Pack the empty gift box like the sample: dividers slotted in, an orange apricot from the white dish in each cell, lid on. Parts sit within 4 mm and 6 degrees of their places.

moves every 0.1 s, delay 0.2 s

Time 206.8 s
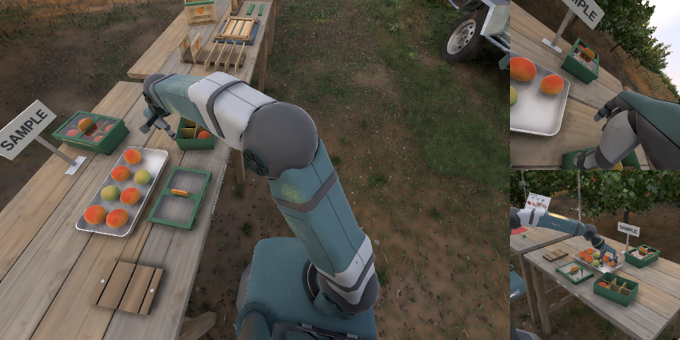C557 R417622366504600504420501560042t515508624i515586625m506543574e504551293

R447506479497497502500
R454511481498497502500
R471516488
R487517494
R497511498
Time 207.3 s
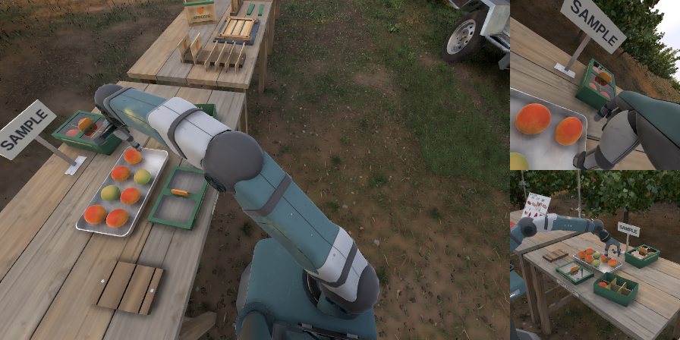C557 R391626356501600500416501555042t515508624i515586625m506544574e490566295

R499504499
R500500500500500500500
hold
hold
R500508500t500505500i500495500
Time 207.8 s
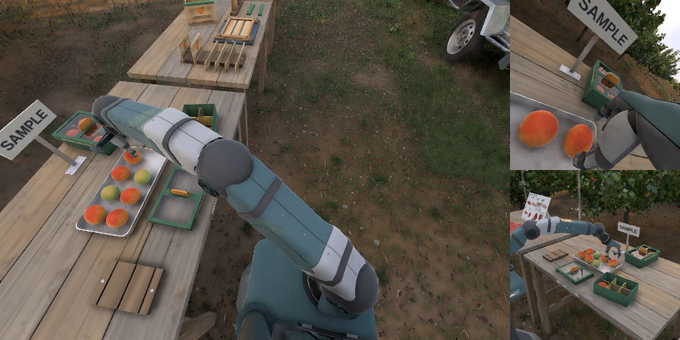C557 R389630356500600500416500555042t515508624i515586625m506544574e489567295

R500515500
R500518500i500495500
R500514500t500503500i500495500
R500508500t500503500i500495500
R500503500t500503500i500495500
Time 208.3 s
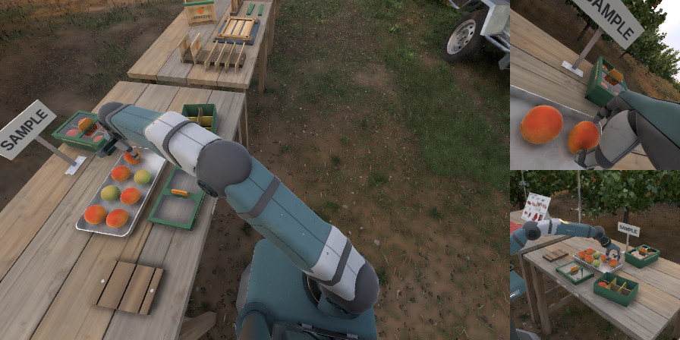C557 R389636356500600500416500555034t515512624i515580625m506544574e488568295

Rt500499500i500499500
Rt501504500i501496500m500500499
Rt501506499i501494499m500500497
hold
Rt500507499i501493499m500500497
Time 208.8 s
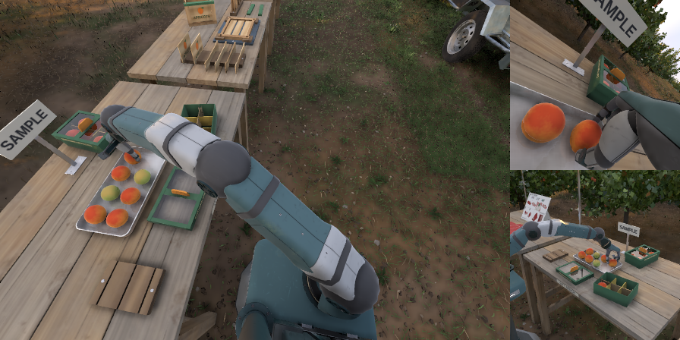C557 R389637356500600500416500555031t515514624i515577625m506544573e488569295

R501498500m500500497
R500486500t500507500m500500497
R501473500m500500497
R508461503
R518457508501501500500i500493499m500500497
R536469517501503499500
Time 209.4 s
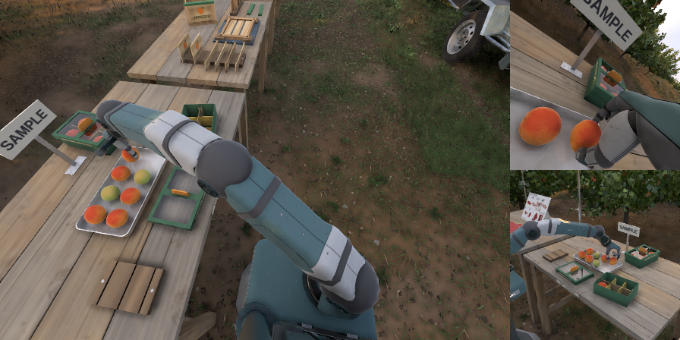C557 R389630356500600500416500555030t515515624i516576625m506544567e490566295

R552487524501505499500
R561497529502507499500
R562498529502507498500
R561499528501507498500
R557500527501506498500
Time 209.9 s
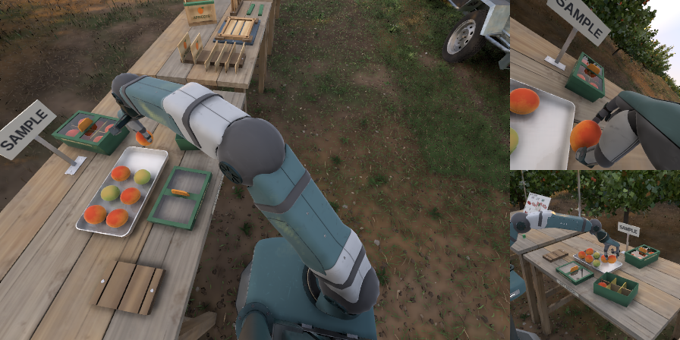C557 R412619366501600503421499561030t515515624i515576625m506544565e505551294

R545499522501505498500
R531499515501503499500
R516499508501502499500
R507499504
hold
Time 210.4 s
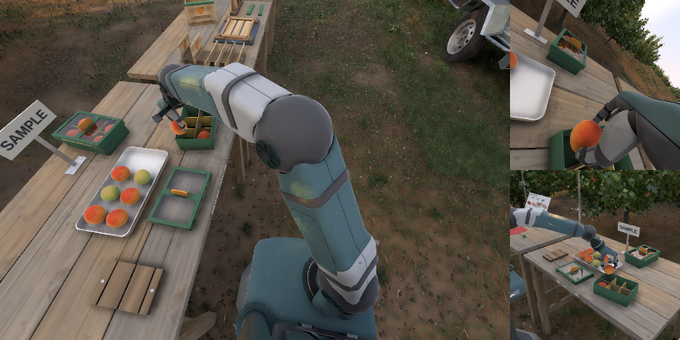C557 R435619377504600505427500568030t515515624i515576625m506544565e514545294

hold
R500512500
R500523500
R499527501
R500522500
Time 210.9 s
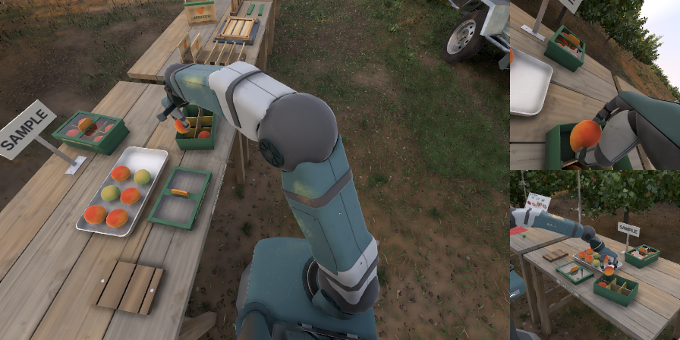C557 R436622377504600505427500569030t515515624i515576625m506544565e514546295

R500515500500500500500
R500508500
hold
hold
hold
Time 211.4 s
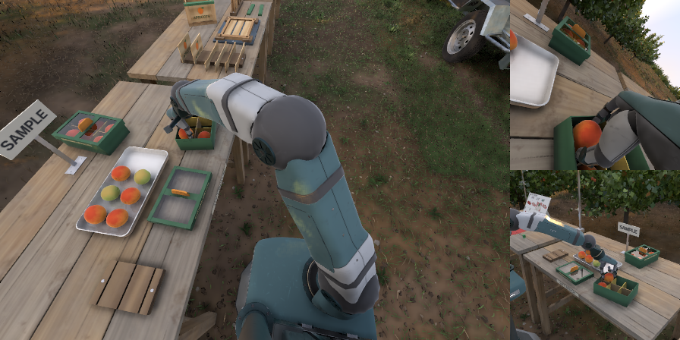C557 R435631377504600505427500569030t515515624i515576625m506544565e512548296

R500501499t500505500i500495500m500501500
Rt500502500i500498500m500501500
R501496500t500499500i500501500m500499500
R501489501t500496500i500503500m500499500
R502479502t500494500i500505500
R501473501t500493500i500509500m500500504
R495479496m500500506
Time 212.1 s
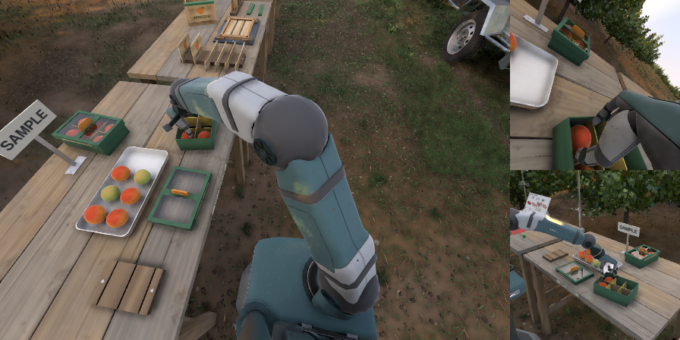C557 R436627378505600505427500569034t515512625i515579625m506543565e513547295

R485489488499498501500m500500506
R472497478499495501500m500500505
R462501470499493501500
R456502464499492501500m500500502
R453502463499492501500
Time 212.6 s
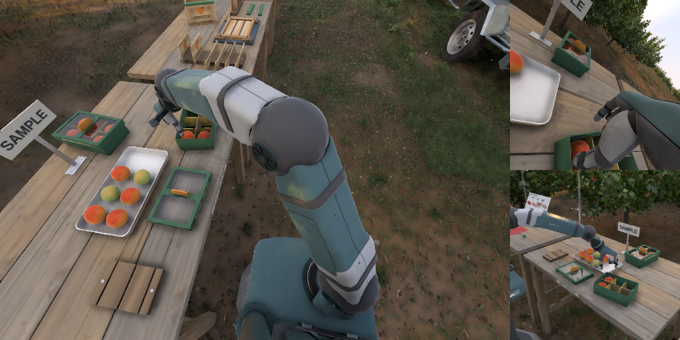C557 R425621370503600504423500564042t515507625i515586625m506543573e510547293

R452503462498493501500
R452503461498493501500
R452503461499493501500
R453503461499493502500
R456506464499494502500
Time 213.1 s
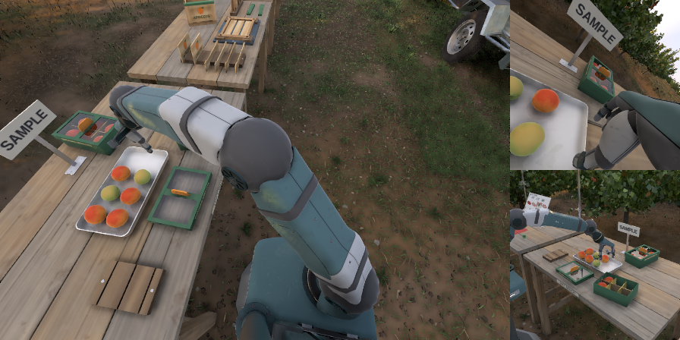C557 R401622351502600502415501553042t515507625i515586625m506543574e499553289

R461510468499495501500
R475516479499497501500
R489518490
R497511497
R499504499500500500500
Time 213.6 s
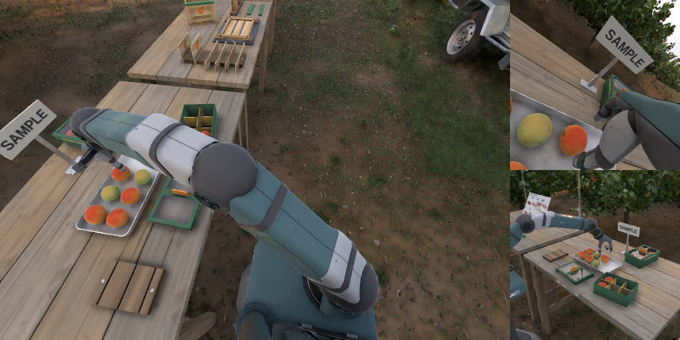C557 R385629338500600500412500547042t515507625i515586625m506543574e490561287

R500501499
hold
R501500500t500504500i500495500
R501507500
R501514499i500495500
R500517499t500503500i500495500
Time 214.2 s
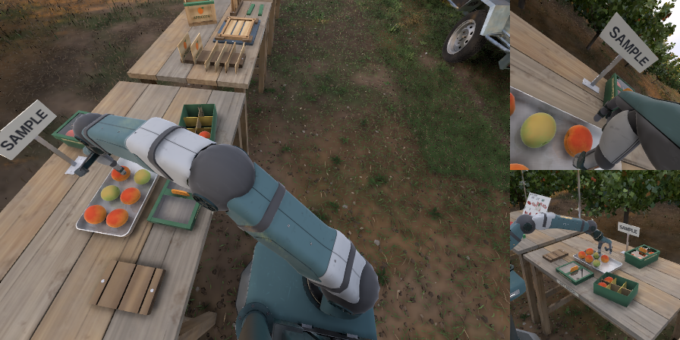C557 R385630337500600500412500547039t515509625i515583625m506543574e489561287

R500514500t500503500i500495500
R500509500t500503500i500495500
Rt500504500i500495500
Rt500501500i500498500
R501500500t501505499i501495499m500500499
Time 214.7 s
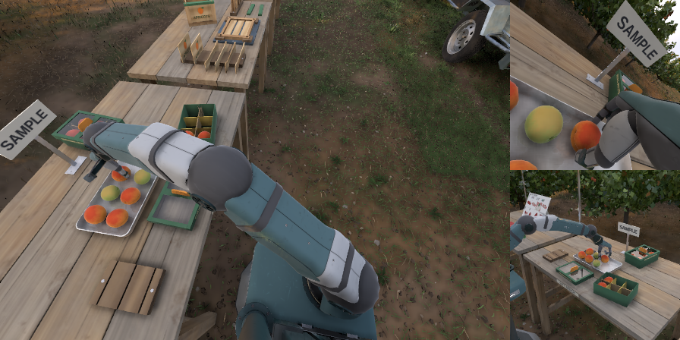C557 R385637337500600500412500547032t515512625i515577625m506543574e488563287

Rt501506499i501494499m500500497
Rt500508499i501493499
Rm500500497
R500497500m500500497
R500487500m500500497
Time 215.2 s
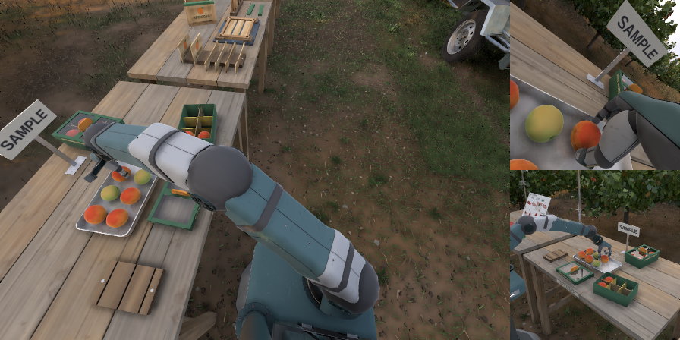C557 R385637337500600500412500547030t515514624i515575625m506543571e488562287

R500475501m500500497
R504462503
R511457509501501500500t501506500m500500497
R526468521502502499500
R540486534502504499500
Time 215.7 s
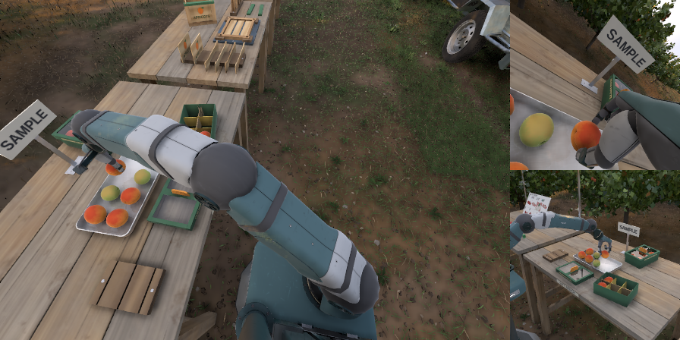C557 R387623339500600500412500547030t515514624i515575625m506543566e491558287

R547498541503505498500i500493499m500501499
R549499542503505498500
R549499541503506498500
R550499542503506498500
R549499543503506498500
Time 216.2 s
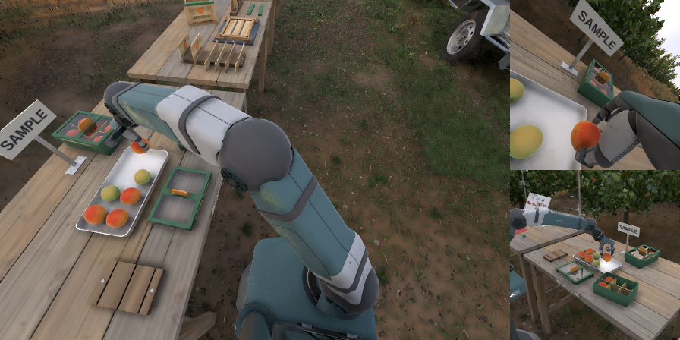C557 R410619358503600505416500555030t516514624i515575625m506544564e504550290

R549499543503506498500
R550499543503506497500
R550499542503506497500
R548499541502506498500
R545499538502506498500
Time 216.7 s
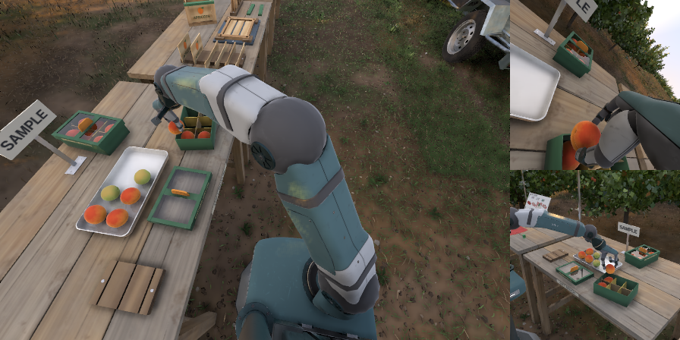C557 R435619380507599510422500563030t516514624i515575625m506544564e513547295

R535500530502504498500t499507499
R524499521501503498500
R513499511
hold
R502500501501500500500
